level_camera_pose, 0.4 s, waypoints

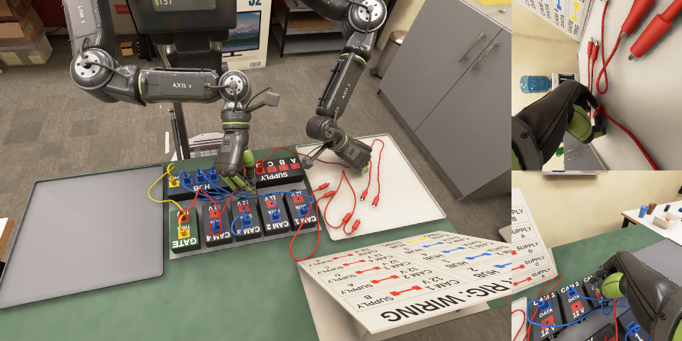R 16 479 276, 46 83 -31, -55 -1 -84, 0, tips 10 45 123, 21 50 125, 6 44 68, -10 42 60, -21 40 54. L 355 619 467, 44 77 46, -73 1 69, 7, tips 18 -29 106, 19 -57 108, 6 -43 75, -10 -40 66, -21 -40 59. Base. Camera 625, 4 82 56, 100 -5 0
R504620319546583469445499416000t500500500i500500500m500500500r500500500l500500500 L589655367544577546427501569007t500500500i500500500m500500500r500500500l500500500 B500500500

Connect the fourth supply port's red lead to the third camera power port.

Rt502500500m500500499 L589655367544577546427501569002t500496499i500505498m500500498r500500499l500500499
